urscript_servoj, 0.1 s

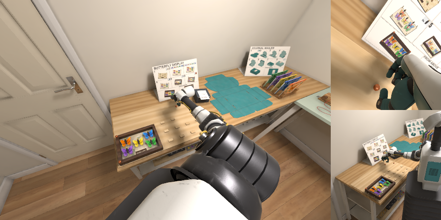R joints 12 44 63 39 -46 8, 450 -613 50, 0 1 -100, 91 -40 0, 15, tips 17 26 106, 17 68 108, 6 44 74, -10 40 66, -21 39 60. Torso joints 439. Base. Head -46 49. Camera 46 -63 739, 46 -47 -75, -72 -70 0
servoj([0.2144, 0.7644, 1.1052, 0.6763, -0.8011, 0.1332])
rq_move(216)
set_thumb([0.017, 0.026, 0.106])
set_index([0.017, 0.068, 0.108])
set_middle([0.006, 0.044, 0.074])
set_ring([-0.010, 0.040, 0.066])
set_little([-0.021, 0.039, 0.060])
set_torso([0.439])
set_base([0.000, 0.000, 0.0000])
set_head([-0.7996, 0.8488])

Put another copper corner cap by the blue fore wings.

servoj([0.2126, 0.7578, 1.0993, 0.6588, -0.7904, 0.1424])
set_index([0.017, 0.068, 0.107])
set_middle([0.006, 0.044, 0.075])
set_ring([-0.010, 0.040, 0.067])
set_little([-0.021, 0.039, 0.059])
